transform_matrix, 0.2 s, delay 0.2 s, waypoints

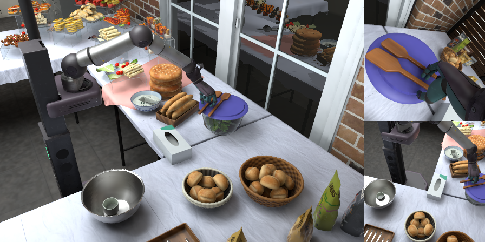R 683 -219 184, 0 1 -100, 49 -87 -1, 39, tips 15 20 124, 24 74 126, 6 73 125, -10 40 66, -22 39 60. Camera -225 -1435 1128, 43 70 -58, 85 -52 0
matrix: 0.872 0.490 -0.002 0.683 0.490 -0.872 0.006 -0.219 0.001 -0.006 -1.000 0.184; gripper: 0.039; thumb: 0.015 0.020 0.124; index: 0.024 0.074 0.126; middle: 0.006 0.073 0.125; ring: -0.010 0.040 0.066; little: -0.022 0.039 0.060

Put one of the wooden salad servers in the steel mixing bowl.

matrix: 0.876 0.482 -0.001 0.683 0.482 -0.876 0.006 -0.219 0.002 -0.006 -1.000 0.182; gripper: 0.027; thumb: 0.015 0.026 0.124; index: 0.024 0.068 0.126; middle: 0.006 0.068 0.125; little: -0.021 0.038 0.060
